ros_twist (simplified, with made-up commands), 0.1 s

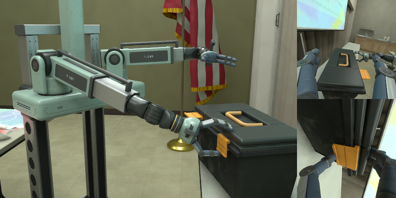R 773 42 198, 73 56 -39, 23 33 91, 78, tips 0 -34 144, 12 63 145, -12 60 145. L 530 385 430, 81 -58 -7, -57 -81 11, 126, tips 0 75 145, 12 -74 147, -12 -74 147. Camera 1283 -800 578, -69 68 -23, 70 71 -1

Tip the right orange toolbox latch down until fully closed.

right_twist: {linear: {x: -0.009, y: 0.002, z: 0.088}, angular: {x: -0.55, y: 0.35, z: 0.03}}
right_gripper: {position: 0.083}
right_thumb: {thumb_x: 0.000, thumb_y: -0.025, thumb_z: 0.004}
right_index: {index_x: 0.000, index_y: 0.026, index_z: -0.002}
right_middle: {middle_x: 0.000, middle_y: 0.024, middle_z: -0.001}
left_twist: {linear: {x: 0.005, y: 0.002, z: -0.003}, angular: {x: 0.00, y: 0.00, z: 0.00}}
left_gripper: {position: 0.126}
left_thumb: {thumb_x: 0.000, thumb_y: 0.000, thumb_z: 0.000}
left_index: {index_x: 0.000, index_y: 0.000, index_z: 0.000}
left_middle: {middle_x: 0.000, middle_y: 0.000, middle_z: 0.000}
